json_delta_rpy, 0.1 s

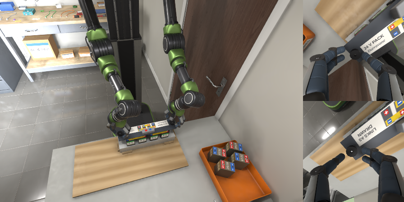R 606 -153 174, 0 1 -100, 52 85 1, 41, tips 0 -30 146, 12 28 147, -12 28 146. L 608 151 173, 1 1 -100, -72 -69 -1, 41, tips 0 30 146, 12 -28 147, -12 -29 147. Base. Camera 1068 -141 901, -65 22 -73, 27 96 4

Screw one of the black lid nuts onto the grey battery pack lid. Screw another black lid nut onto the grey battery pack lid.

{"right": {"position": {"x": -0.7, "y": 0.2, "z": 0.2}, "rotation": {"roll": 0.0, "pitch": 0.1, "yaw": 12.1}}, "left": {"position": {"x": -0.4, "y": -0.4, "z": 0.1}, "rotation": {"roll": -0.1, "pitch": 0.0, "yaw": 12.3}}}
